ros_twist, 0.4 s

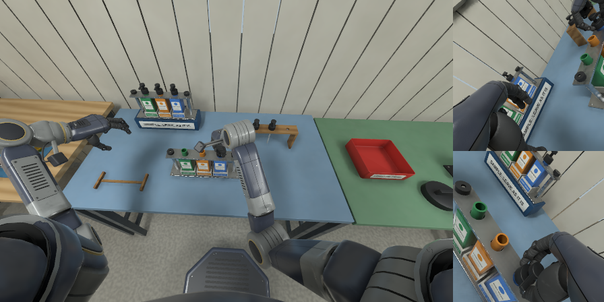R 494 53 146, 0 1 -100, 91 42 0, 23, tips 8 28 124, 25 64 125, 7 67 125, -10 43 56, -22 42 51. L 471 413 226, 34 -8 -94, -73 61 -31, 70, tips 15 -4 124, 24 -89 126, 6 -89 125, -10 -40 66, -21 -39 60. Base. Camera 107 7 662, 60 3 -80, 5 -100 0

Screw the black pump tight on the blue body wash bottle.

right_twist: {linear: {x: -0.001, y: 0.000, z: -0.002}, angular: {x: 0.00, y: 0.00, z: 0.00}}
right_gripper: {position: 0.030}
right_thumb: {thumb_x: -0.025, thumb_y: -0.055, thumb_z: 0.013}
right_index: {index_x: 0.006, index_y: 0.029, index_z: 0.006}
right_middle: {middle_x: 0.002, middle_y: 0.035, middle_z: 0.009}
right_ring: {ring_x: 0.000, ring_y: 0.000, ring_z: 0.000}
right_little: {little_x: 0.000, little_y: 0.000, little_z: 0.000}
left_twist: {linear: {x: 0.000, y: 0.000, z: 0.000}, angular: {x: 0.00, y: 0.00, z: 0.00}}
left_gripper: {position: 0.070}
left_thumb: {thumb_x: 0.000, thumb_y: 0.000, thumb_z: 0.000}
left_index: {index_x: 0.000, index_y: 0.000, index_z: 0.000}
left_middle: {middle_x: 0.000, middle_y: 0.000, middle_z: 0.000}
left_ring: {ring_x: 0.000, ring_y: 0.000, ring_z: 0.000}
left_little: {little_x: 0.000, little_y: 0.000, little_z: 0.000}
cmd_vel: {linear: {x: 0.000, y: 0.000}, angular: {z: 0.000}}
